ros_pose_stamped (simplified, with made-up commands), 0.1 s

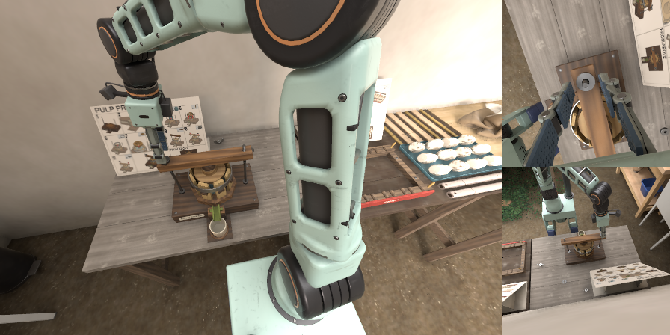R 414 311 282, 0 16 -99, 100 0 0, 42. Base. Camera -5 121 668, 62 -12 -78, -19 -98 0
pose: {position: {x: 0.4139, y: 0.3108, z: 0.2819}, orientation: {x: -0.705, y: -0.705, z: -0.058, w: 0.055}}
gripper: {position: 0.0419}
base: {forward: 0.0000, left: 0.0000, turn_left: 0.000}

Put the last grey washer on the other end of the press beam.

pose: {position: {x: 0.4262, y: 0.2961, z: 0.3015}, orientation: {x: -0.705, y: -0.704, z: -0.058, w: 0.056}}
gripper: {position: 0.0479}
base: {forward: -0.0001, left: -0.0001, turn_left: 0.000}
